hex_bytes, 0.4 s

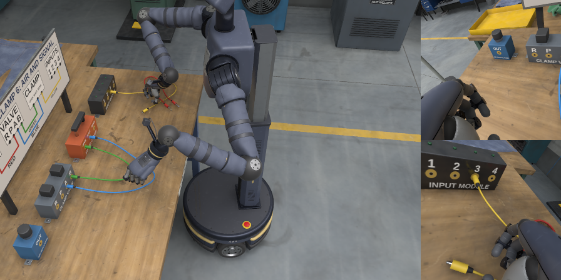R -294 1320 1553, -18 97 -16, -65 0 76, 14, tips 17 26 106, 17 68 108, 6 44 74, -10 40 66, -21 39 59. L -258 1148 938, -16 97 18, 77 1 64, 14, tips 17 -26 106, 17 -68 108, 6 -44 74, -10 -40 66, -22 -39 59. Base. Camera 1366, 0 72 70, 100 0 0

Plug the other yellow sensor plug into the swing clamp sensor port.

89180090982C803742E098028158027F77F18008008008008007FF80E800800800800800800800800800D8B800800800800800800800800800800800800800800800800800800
